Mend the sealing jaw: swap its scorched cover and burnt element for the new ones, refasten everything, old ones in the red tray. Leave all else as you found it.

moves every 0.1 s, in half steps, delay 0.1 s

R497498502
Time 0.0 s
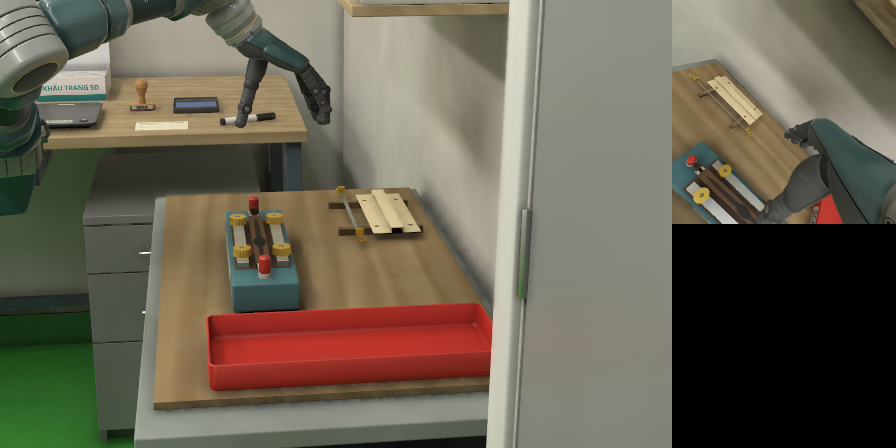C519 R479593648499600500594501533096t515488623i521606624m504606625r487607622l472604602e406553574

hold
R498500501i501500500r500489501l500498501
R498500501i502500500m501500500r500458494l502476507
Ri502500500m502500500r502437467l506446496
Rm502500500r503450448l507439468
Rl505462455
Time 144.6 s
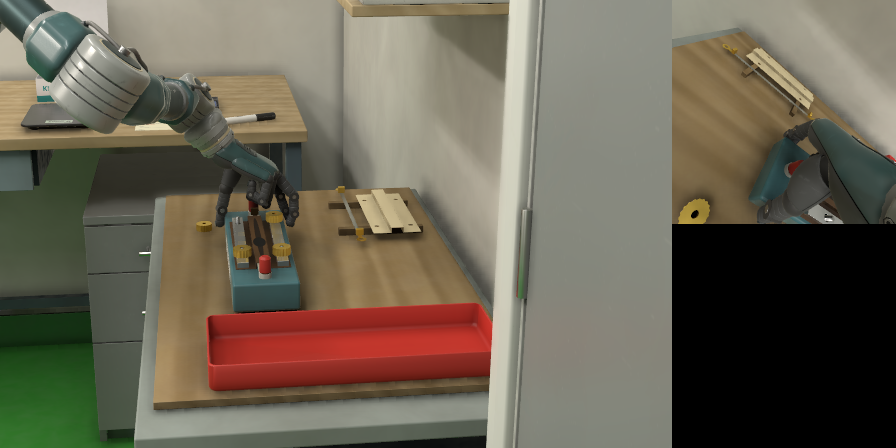C519 R466641677499600501599501517096t516491624i522605625m505603626r490542556l478542551e426568594

Rt501509502i501500499
Ri501500499
Rt501509502i500500499
Ri500500499
Rt501510502i500500499
Ri500500499
Ri500500499
hold
Rt500509502i500499499
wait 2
Ri500498499
Ri500498500
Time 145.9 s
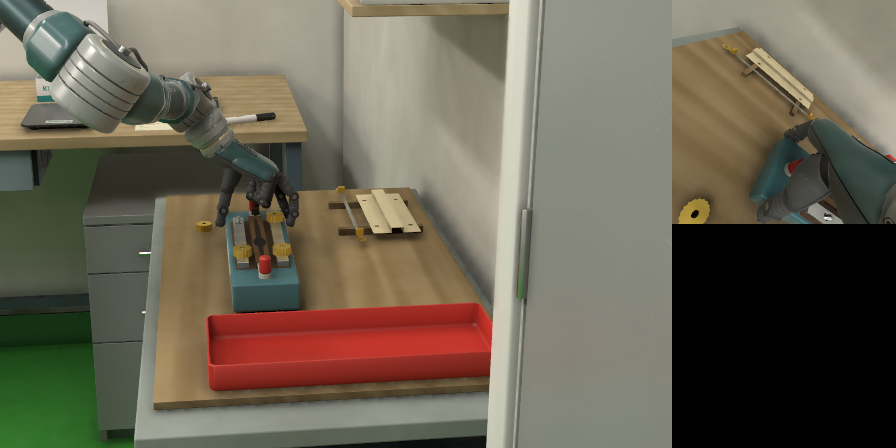C519 R466641677499600501599501517096t516493625i522606624m505603626r490542556l478542551e426568594

hold
Ri500495501
Rt500506501i500492502
Rt500505501i500490503
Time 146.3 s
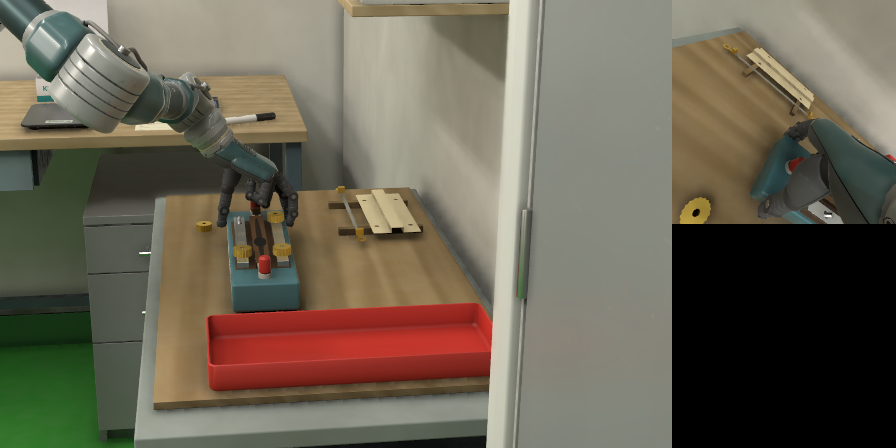C519 R466641677499600501599501517092t516496625i522603624m505603626r490542556l478542551e426568594

Rt500504501i500489503
Ri500487503
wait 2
Rt500507501
hold
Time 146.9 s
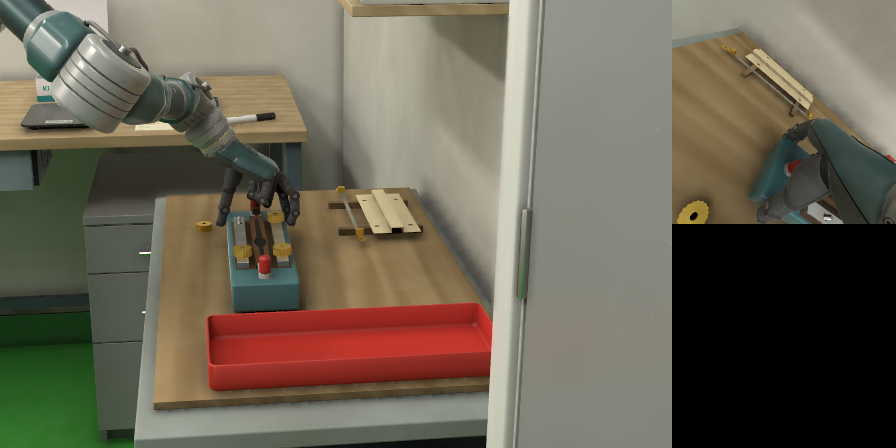C519 R467640677499600501599501517094t516493625i522599626m505603626r490542556l478542551e426568594

Ri499490502
Rt500507501i499490502
Rt500507502
Rt500508502
hold
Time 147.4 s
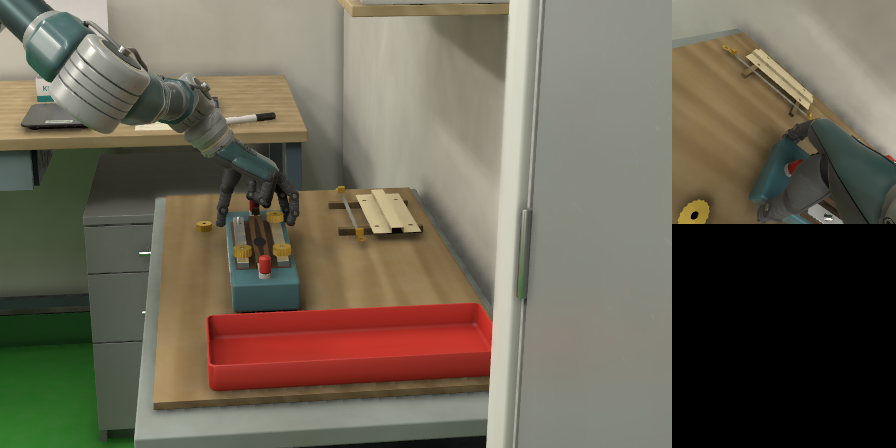C519 R466640677500600501599500517094t516493624i522599626m505603626r490542556l478542551e426568594

hold
hold
Rt501510502
hold
hold
hold
Rt501510502
Ri499490502
hold
Rt501511502
Ri499490502
hold
hold
Ri499490502
hold
hold
Rt501511502i500490502
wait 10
Rt501512502
hold
hold
R498492501
R498482501
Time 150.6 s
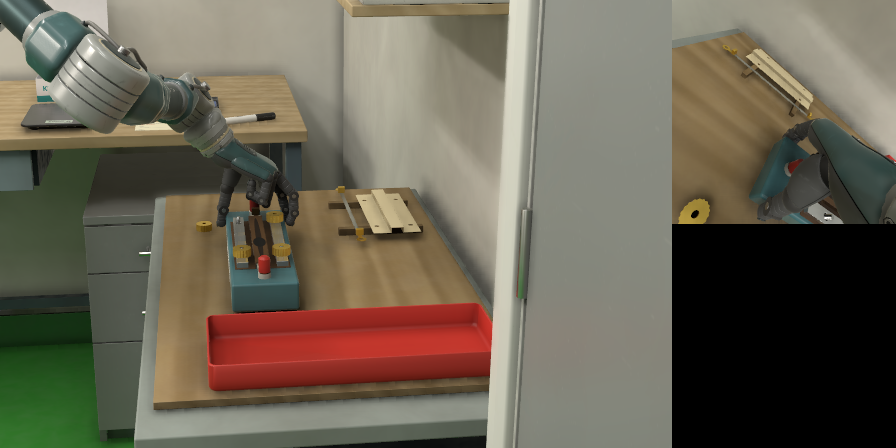C519 R466640677499600501599500517092t516495625i522600626m505603626r490542556l478542551e426568594

R499466503
R499452503
R499446503
R498450501t499502500i501498501m501499499r500498510l501497509
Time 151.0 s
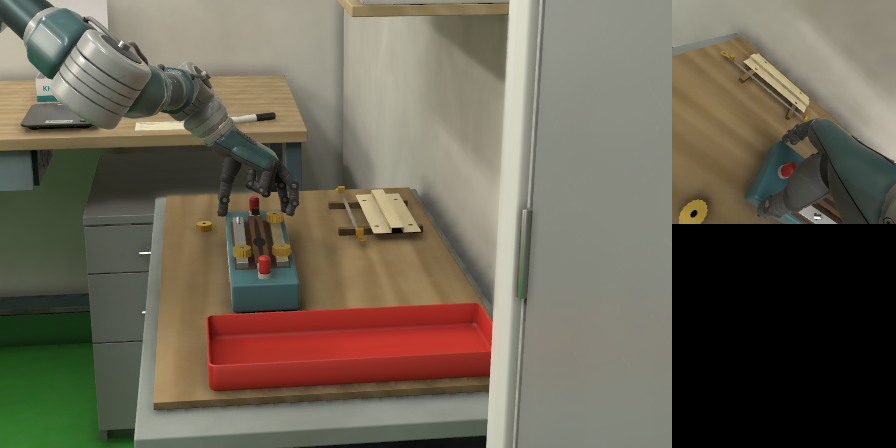C519 R466634677499600501599501517083t517501626i522594627m505604626r490542556l478542551e427566593

R502456496500512500500t498499499i502500499m501493500
R505466490500526500500t498502498i502498498m501489500e509488503
R506482484498538501500m500488500
R510492482498546501500t499505499i501496499m500488500
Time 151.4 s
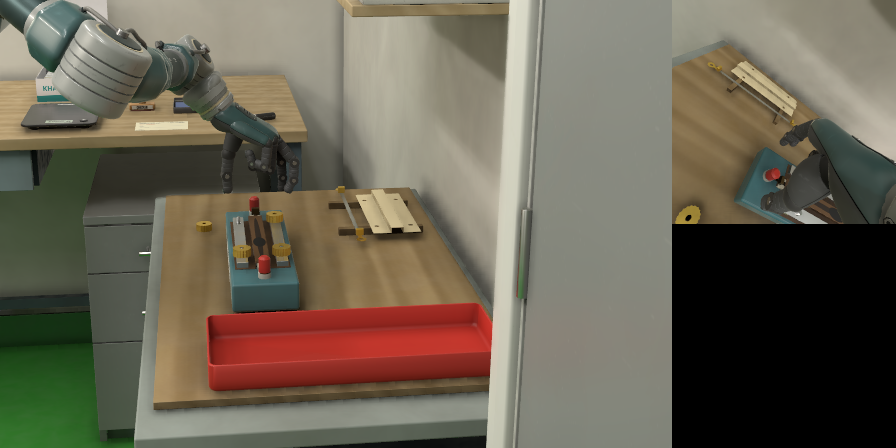C519 R467625675499600501600501508074t516505626i523589627m506597625r490540565l479539559e428563592

R510498479500552500500t500509499i500491499m500488500
R511500476499552498500t500510500i500490500m500488500
R511500476497552499500t500510500i500489500m500488500
R512500478498552501500t500501500i500499500m500498500e509514525
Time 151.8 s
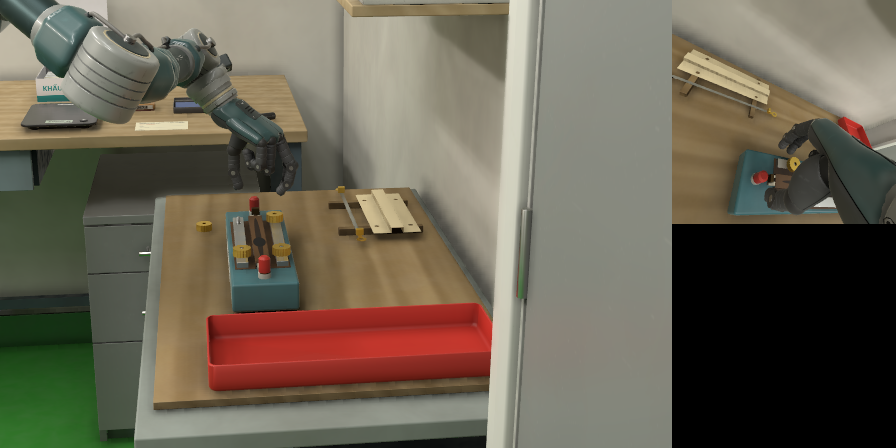C519 R470625671499600501596501472053t515514624i524581625m506581625r490540566l479539560e429566596

R510500479500552500500t501514498i499492499m500493498r500500499l500500499e508512523
R512498478499552498500t500501500i500495500m500496500r500500501l501500500e507512522
R509500477497552499500t499503500l501500500
R511500476498552501500t500509498i500495499m500495499r500500499
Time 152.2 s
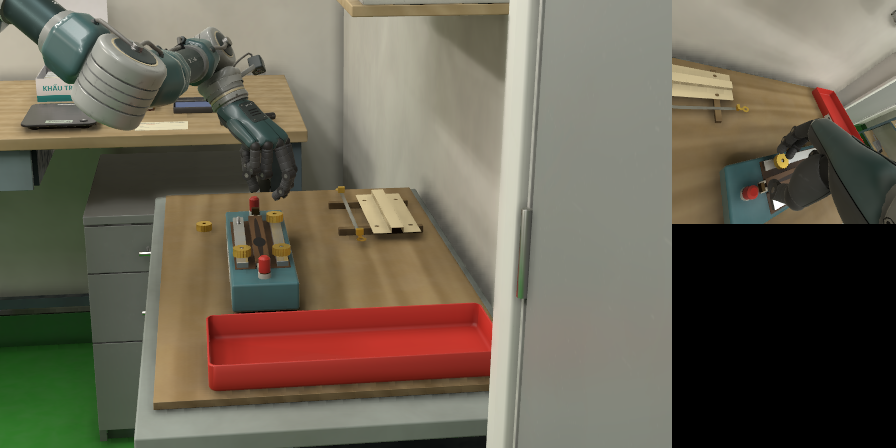C519 R473625665499600501579501438034t516524624i523572625m506573624r490540565l479539559e431569601

R509500477500550500500t499500500i500499500m500499500r500501500
R508502480500544500500i500501500
R506506487500534500500t500495501r500500501
R503514491497524499500
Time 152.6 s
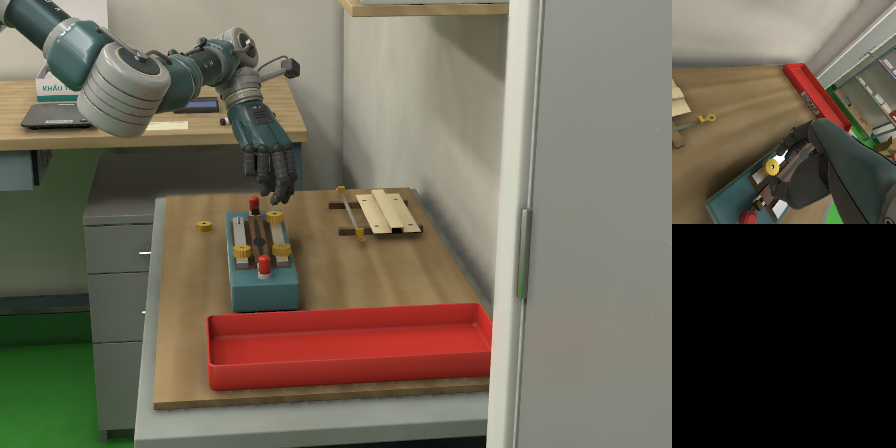C519 R475625660499600501552501414032t515524624i523570625m506571625r490541566l479539559e431573606

R501518494497512499500
R500518500e501502502
R498512504e502498499
hold
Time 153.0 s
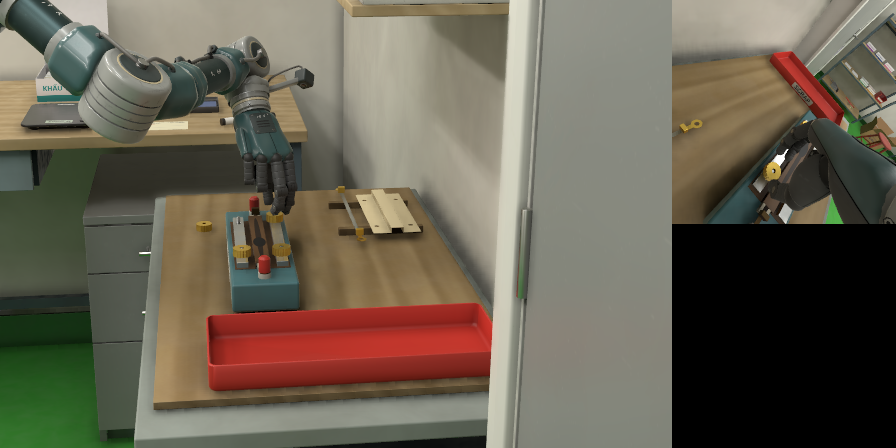C519 R476628659499600500542500409034t515523624i524571625m506571625r490540566l479539559e431575608

hold
R498498501
R498500501
R498506501
R498514501
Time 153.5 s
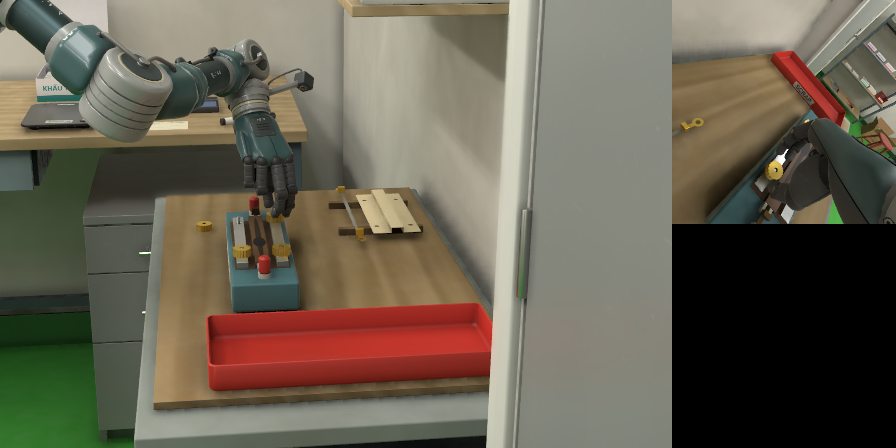C519 R476629659499600500542500409034t515523624i524571625m506571625r490540566l479539559e431575608

R497516502
R497516502
R497510502
hold
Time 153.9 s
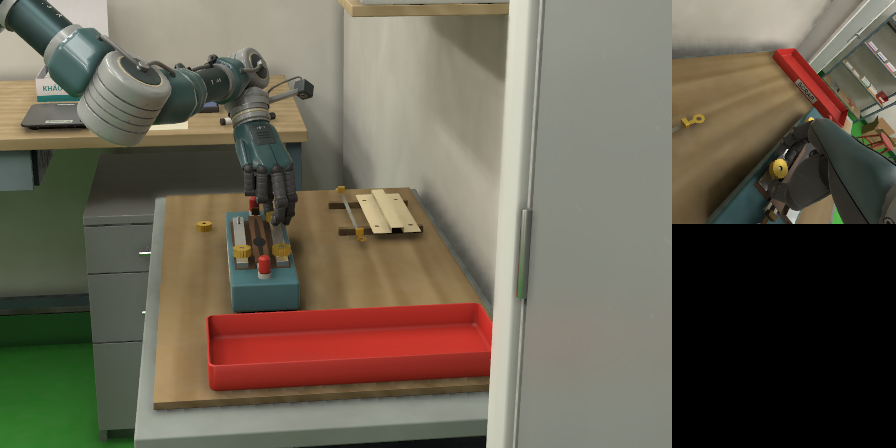C519 R476633659499600500542500409034t515523624i524571625m506571625r490540566l479539559e430576608

hold
Rt500505500i500495500m500495500
R498500501
Rt500505500i500495500m500495500
Rt500504500i500495500m500495500
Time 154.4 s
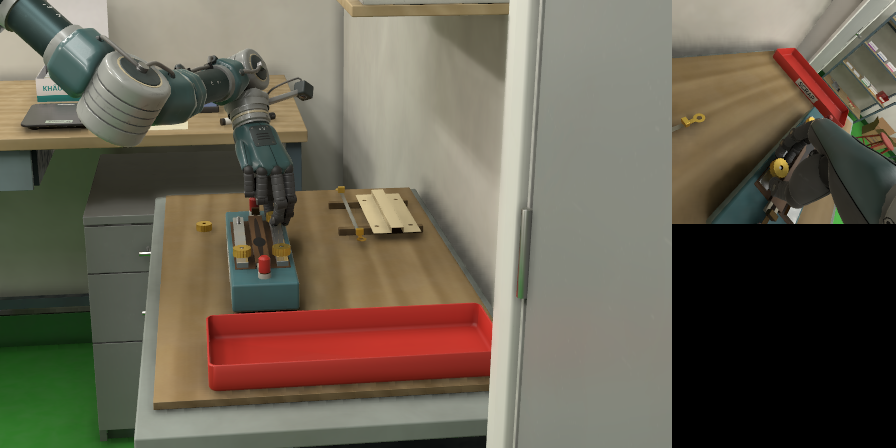C519 R476633659499600500542500409026t515526624i524567625m506567625r490540566l479539559e430576608

Rt500504500i500495500m500495500
Rt500504500i500495500m500495500
Rt500499500i500499500m500495500
Rt500504499i500498499m500499499r500500499
Rt501511497i499495498m500497498r500500498l500500498
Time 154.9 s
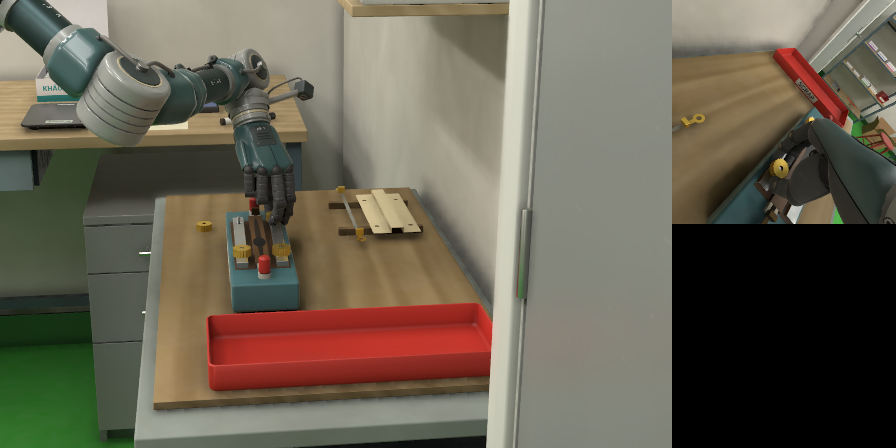C519 R476633659499600500542500409020t515527625i524563626m506561626r490540566l479539559e430576608

Rt501518495i499492498m500495497r500500497l500500497
R498500501500480500500t502518495i499492498m500493497r500500497
R498500501500438500500i499491497r500500497l501500497
R498500501502404499500t501517495m500493497r500500497e482456426
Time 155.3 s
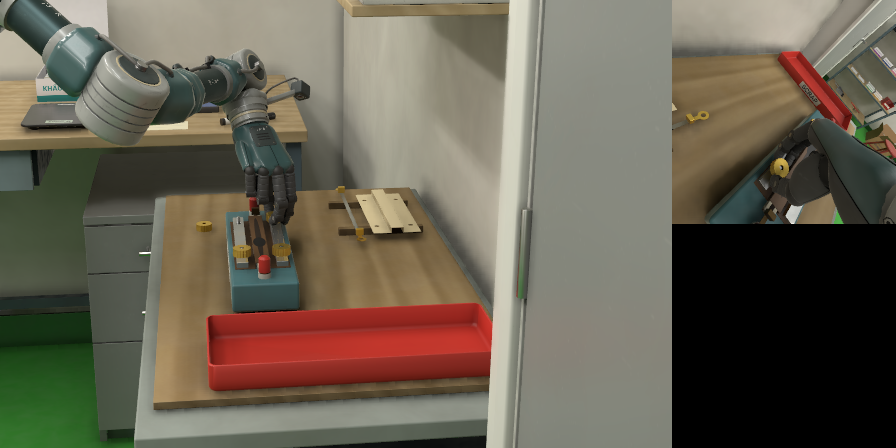C519 R476633659499600500552501414017t516530624i524562625m506561625r490540563l479539557e430576607

R498500501502390499500r500500497l501501498
R499500503500388500500r500500497l500500498
R499498506500386500500t494517495l500500498e466442422
R498500504500388500500t491516495r500501497l500500498
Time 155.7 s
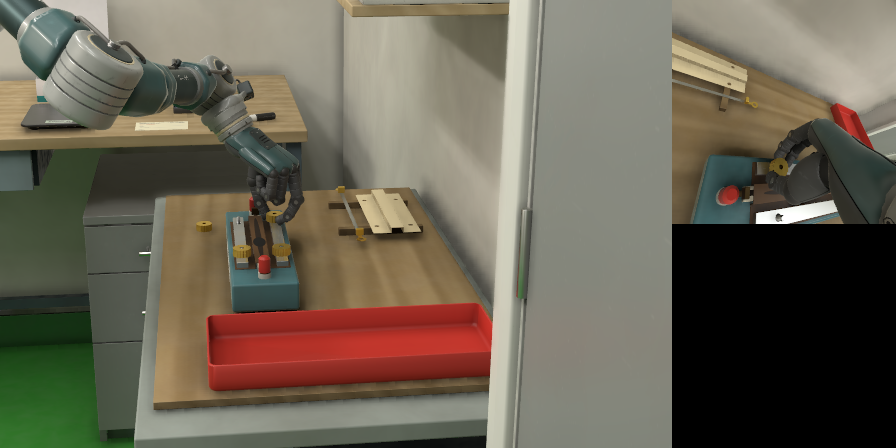C519 R476633659499600500597501476015t523531624i524562625m506560624r490540560l479539554e425566591

R497500502502390499500e472438442
R496500501502396499500t486513495l500501499
R497500495500410500500t493512496m500492497r499501499
R498500494500424500500
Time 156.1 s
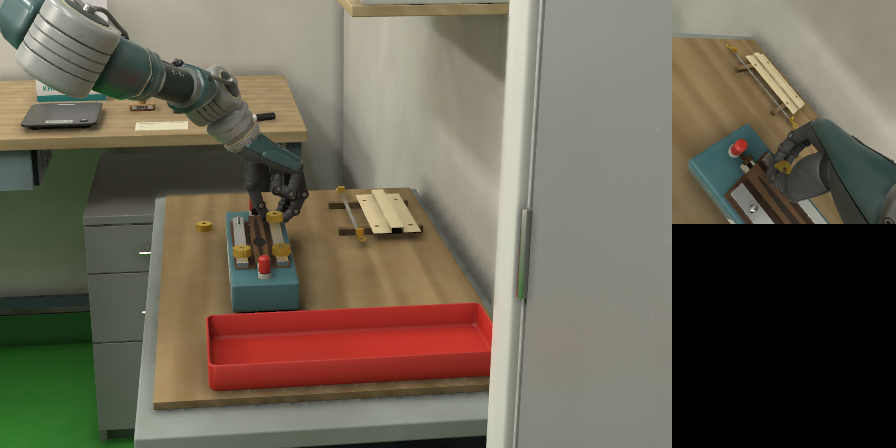C519 R475633661499600499586501550009t525536623i524557624m506563625r490541557l479540552e420554580

R500500493500436500500m500490496r500501499l500501499
R503500493500446500500e527446509
R504500492500452500500
R504500492500456500500i499496499r500501499l500501500
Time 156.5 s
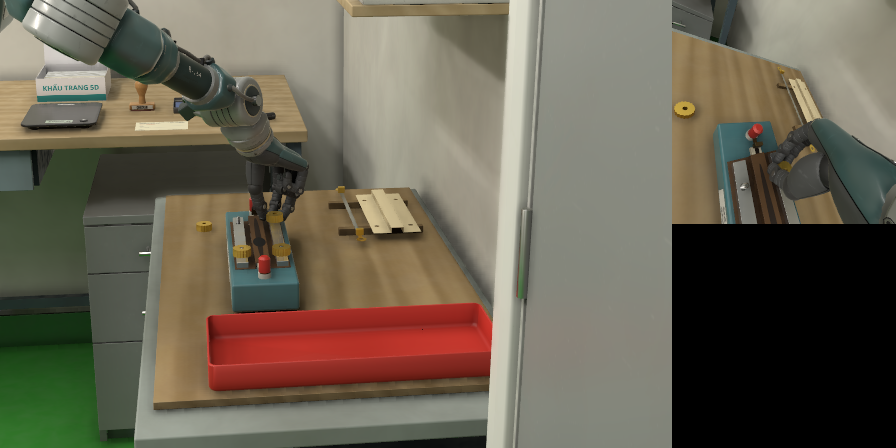C519 R474633660499600500556501583004t526540622i523557623m506562625r490542556l478541551e424545580

R504500492500452500500e504510507
R503500493498448501500e496536505
R500500493498440501500
R500500493498422501500e512546526
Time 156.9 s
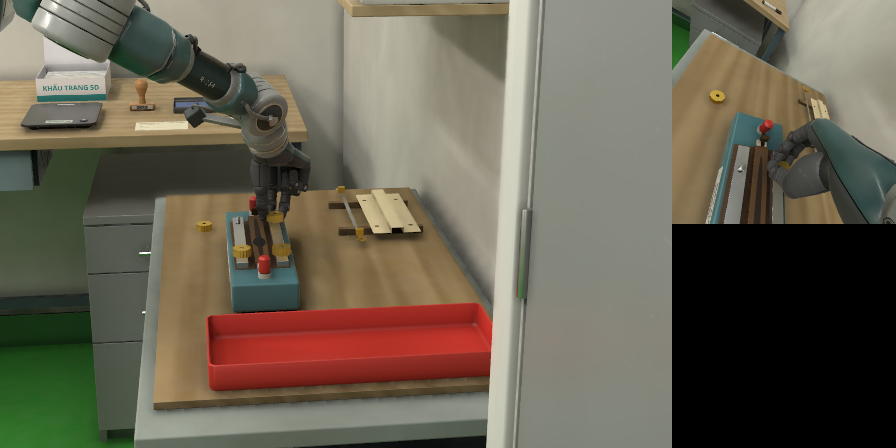C519 R475633660500600500523500597002t529543620i523557624m506561625r490543556l478542551e426545582

R499500496501414502500
R496500498501442502500
hold
hold
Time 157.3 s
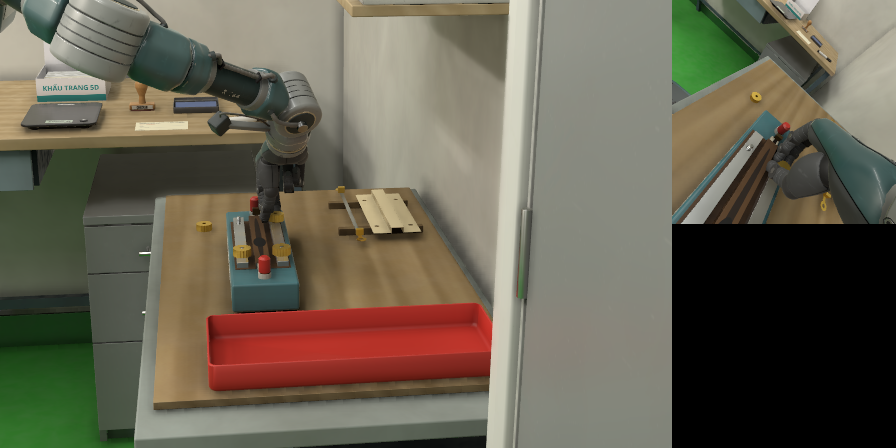C519 R475633659500600500477500597004t528541621i523557624m506561625r490543556l478542551e428552587

hold
hold
hold
hold
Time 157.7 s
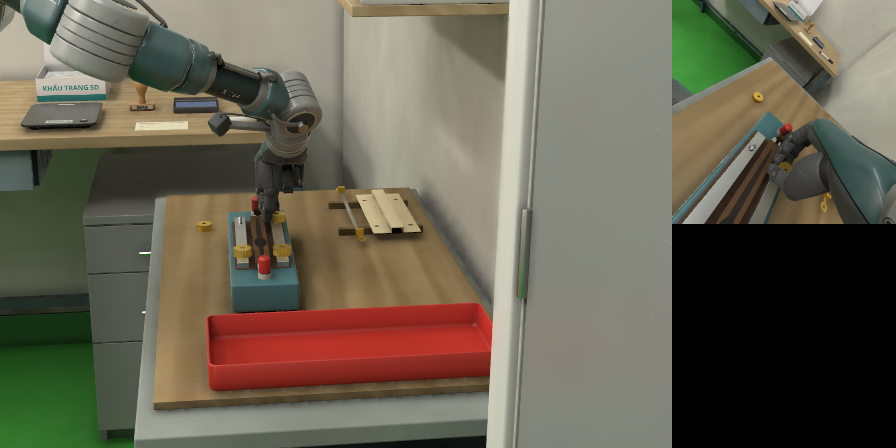C519 R475633659500600500477500597005t525539622i523555623m506561625r490543556l478542551e429552587

R501500502
hold
hold
hold
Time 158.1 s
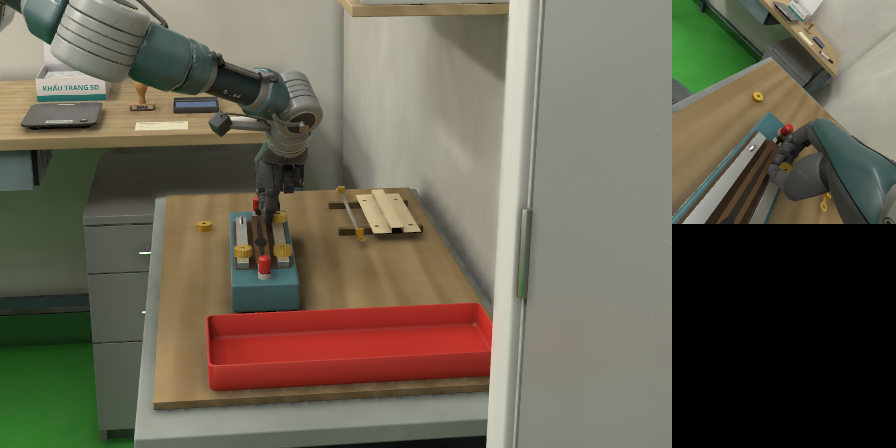C519 R475633659500600500477500597005t525539622i523555623m506561624r490543556l478542551e429552587

hold
hold
hold
hold
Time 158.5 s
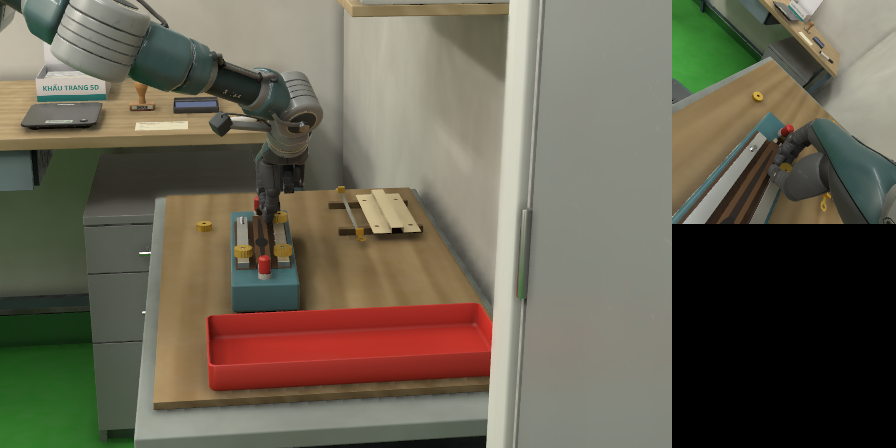C519 R475633659500600500477500597004t524539622i523554623m506561624r490543556l478542551e429552587

Rt494508497m499491497
hold
hold
Rt494505498i500500501m500494498r499500500
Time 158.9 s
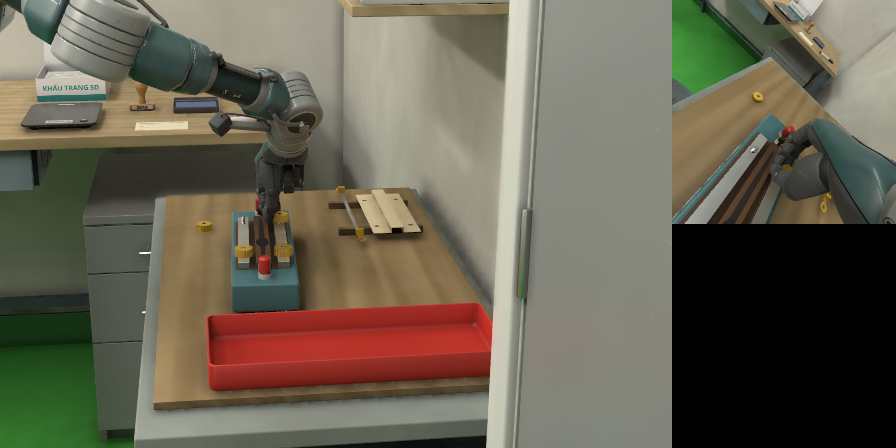C519 R475633659500600500477500597001t522541621i523554623m506559624r490543556l478542551e429552587

Rt494496501i501507502m501501500r500498502l501498502
Rt493484503i501516502m501510501r500498507l501498506
Rt493480503i502519502m500514501r500499506
Rt494482502i501518502m500513501r500500504l500499503
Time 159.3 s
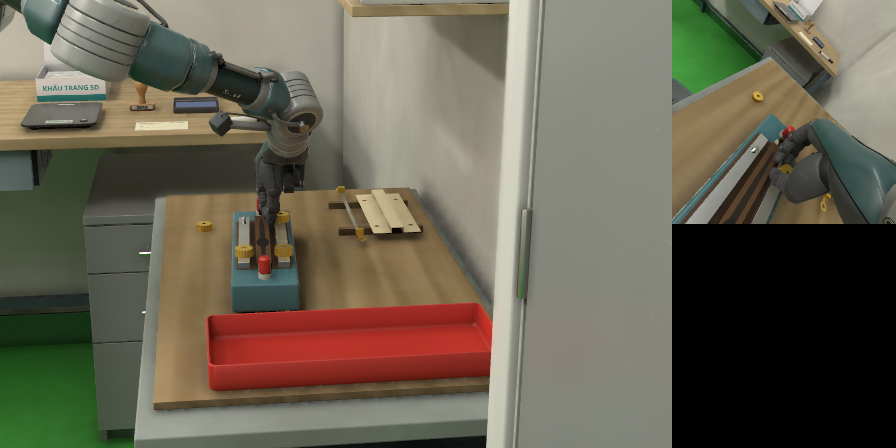C519 R475633659500600500477500597017t519532623i523561624m506565625r490540560l479540555e429552587

Ri500514501m500506500r500500502l500500502
Rt498494500i500511501r500500502
Rt500499500r500500502l500500502
Rt500502500i500506501r500500502
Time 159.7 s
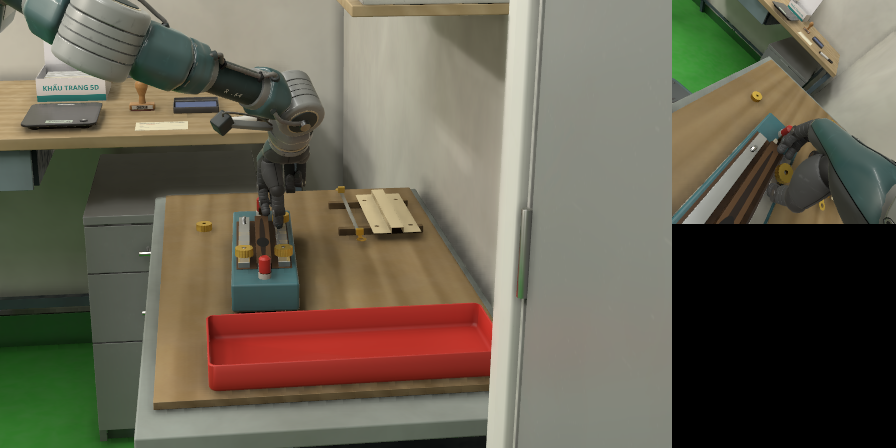C519 R475633659500600500477500597042t514518624i523575625m506574625r490541564l478540558e429551587

Rr500500502
Rt501502500i500504501l501500501
Ri500503500
Ri501502500
R495502503i500501500
R495496503t500505499i500498500m500498500r500500499
R499494503t501511498i500495500m500495499r500500497l500500498
R510494501498500501500t501517496i499491499m500492498
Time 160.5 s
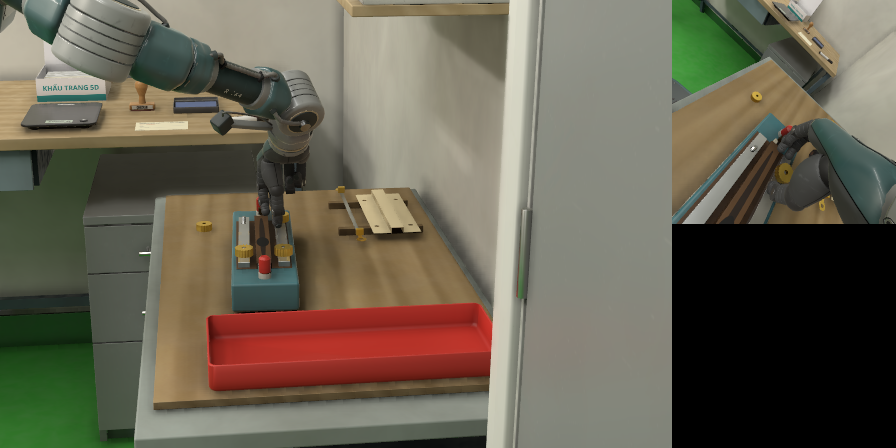C519 R475633659500600500477500597039t515521624i523576625m506573625r490541566l479540559e429551587

R514496503t500496500i500498500m500501500r500500501l500499501
Rt499491501l500500502
Rt498489502
Rt499496501r500500501
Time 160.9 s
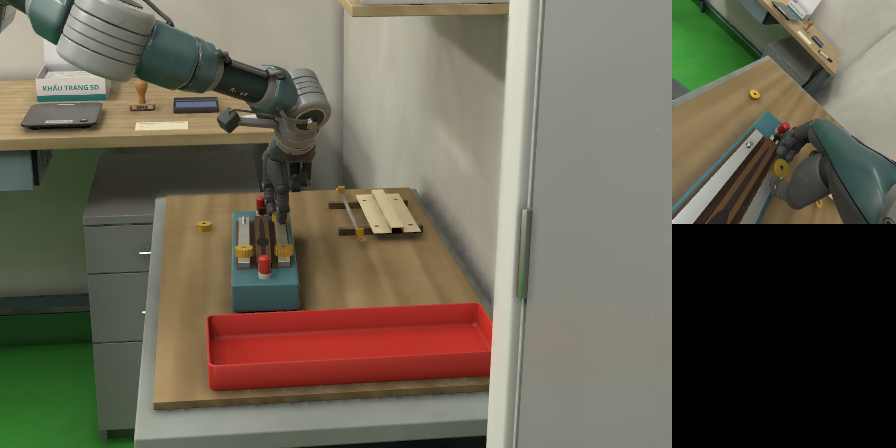C519 R478632659499600500477500597032t516525623i523571625m506571625r490540565l479539559e430552588

R498498501
Rt500501500
R498502501
Rt500503500i500498500m500499500
Rt500505500i500496500m500496500
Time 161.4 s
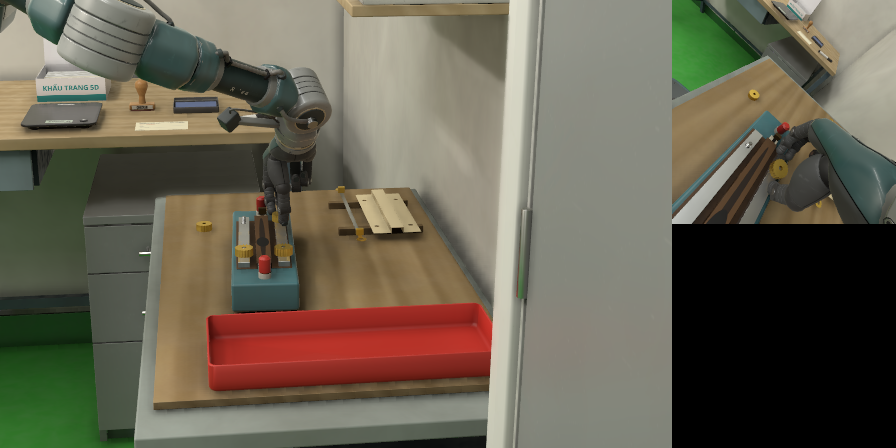C519 R478632659499600500477500597037t515521624i523572625m506572625r490540566l479540560e430552588

Rt500505500i500496500
Rt500504500i500496500m500496500
Rt500504500i500496500m500496500
Rt500504500i500496500m500496500
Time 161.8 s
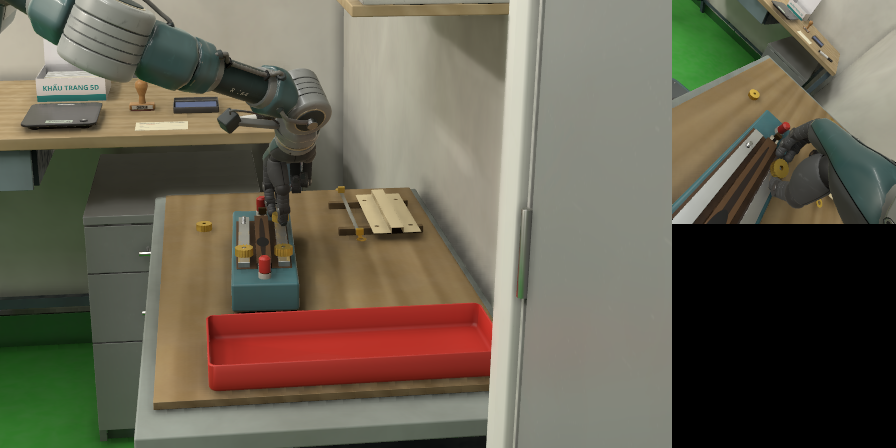C519 R478632659499600500477500597027t515526624i523568625m506568625r490540566l479540560e430552588

Rt500504500i500496500m500496500
Rt500499500i500496500m500496500
Ri500495500m500501500
Rt500502500i500499500m499500500
